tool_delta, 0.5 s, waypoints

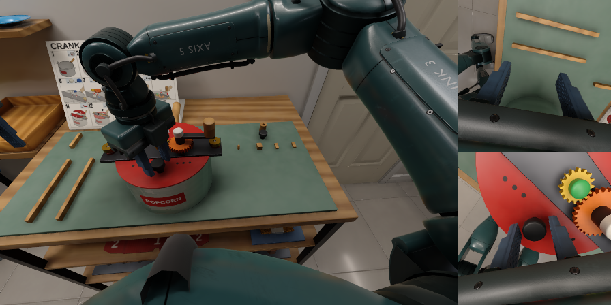R -152 301 263, 0 100 0, 49 0 87, 38. L -439 267 255, 1 100 0, -8 0 100, 60. Base. Head -13 46. Camera 1301, 0 72 70, 100 0 0

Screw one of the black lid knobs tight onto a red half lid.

R500500500500500382500 L500500500 B500500500
